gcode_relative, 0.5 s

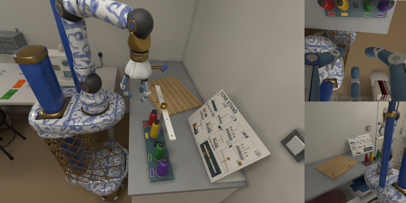R 296 -217 1240, 0 1 -100, -44 -90 -1, 43, tips 0 -30 147, 26 14 146, -26 15 147. Base. Camera 274 -671 1603, 13 74 -66, 99 -10 9

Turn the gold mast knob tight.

G91 G1 X-29.9 Y7.0 Z4.2 A-0.5 B-0.7 C0.0 S43.3
